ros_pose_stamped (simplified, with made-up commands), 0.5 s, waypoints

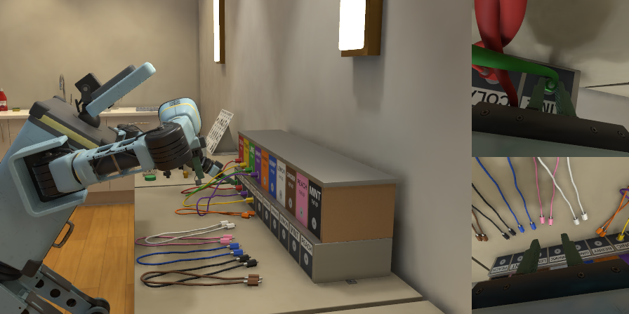R 482 -94 230, 26 1 -96, -1 100 0, 38. L 699 502 49, 82 1 -57, -1 100 0, 19. Base. Camera 311 -1543 557, 19 96 -19, 98 -20 -1
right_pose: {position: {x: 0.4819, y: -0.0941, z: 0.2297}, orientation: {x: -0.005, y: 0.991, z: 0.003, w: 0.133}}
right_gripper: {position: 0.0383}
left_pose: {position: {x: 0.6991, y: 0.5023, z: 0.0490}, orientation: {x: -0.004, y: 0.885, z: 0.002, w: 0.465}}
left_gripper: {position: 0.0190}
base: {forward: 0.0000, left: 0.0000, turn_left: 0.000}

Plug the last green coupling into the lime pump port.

right_pose: {position: {x: 0.4803, y: -0.0948, z: 0.2305}, orientation: {x: -0.005, y: 0.991, z: 0.003, w: 0.134}}
left_pose: {position: {x: 0.7109, y: 0.4993, z: 0.0489}, orientation: {x: 0.000, y: 0.884, z: -0.001, w: 0.468}}
left_gripper: {position: 0.0000}
base: {forward: -0.0008, left: -0.0002, turn_left: 0.003}
